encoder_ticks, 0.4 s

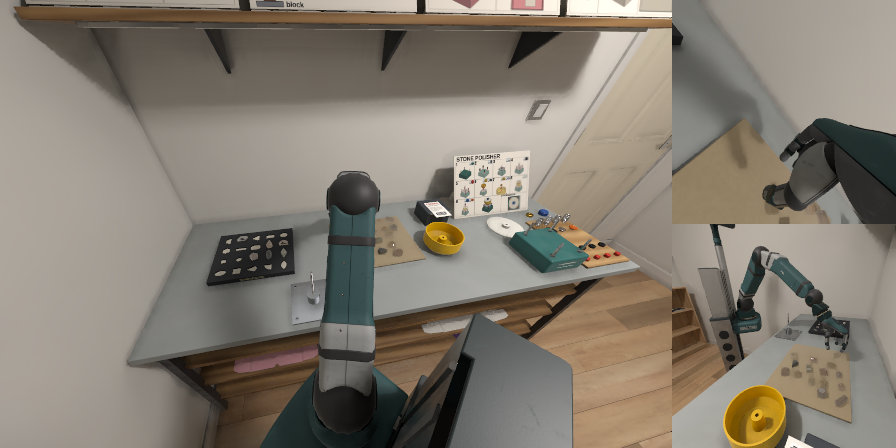R joints 55 36 91 15 -19, 435 -534 830, -13 -16 -98, 76 -64 0, 25, tips 15 19 124, 15 74 126, 6 44 74. Torso joints 480. Base. Head -51 39. Camera -6 106 1443, 49 -60 -63, -78 -63 0
2676,2453,3081,2218,1831,25,15,19,124,15,74,126,6,44,74,480,0,0,2048,1467,2492

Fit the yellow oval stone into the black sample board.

2730,2495,3046,2217,1863,25,15,18,124,15,74,126,6,44,74,480,0,0,2048,1468,2492
